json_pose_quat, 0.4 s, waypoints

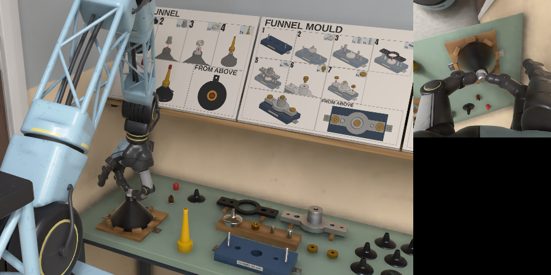R 656 240 924, 3 17 -99, 22 96 17, 17, tips 0 -22 158, 30 94 176, 0 18 160, -30 95 177. Camera -384 -530 1607, 83 42 -37, 46 -88 3
{"arm": {"position": [0.656, 0.240, 0.924], "rotation": [0.007, 0.113, 0.990, 0.084], "gripper": 0.017, "thumb": [0.000, -0.022, 0.158], "index": [0.030, 0.094, 0.176], "middle": [0.000, 0.018, 0.160], "ring": [-0.030, 0.095, 0.177]}}

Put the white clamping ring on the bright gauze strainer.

{"arm": {"position": [0.656, 0.239, 0.924], "rotation": [0.008, 0.116, 0.989, 0.087], "gripper": 0.019, "thumb": [0.000, -0.023, 0.158], "middle": [0.000, 0.019, 0.160]}}
